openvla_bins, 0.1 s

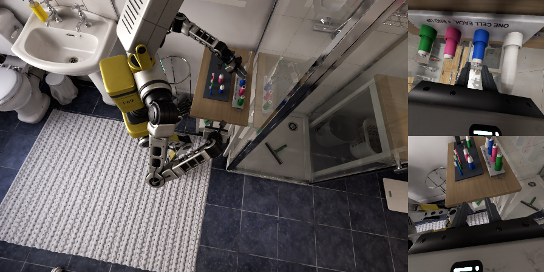R 66 -59 928, 13 -53 84, 98 19 -2, 39. L 241 -366 1098, 71 54 45, 42 -84 35, 25. Base. Camera 973, 5 -36 -93

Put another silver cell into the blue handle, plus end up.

128 128 128 128 128 128 90 127 127 127 128 128 128 59 128 128 128
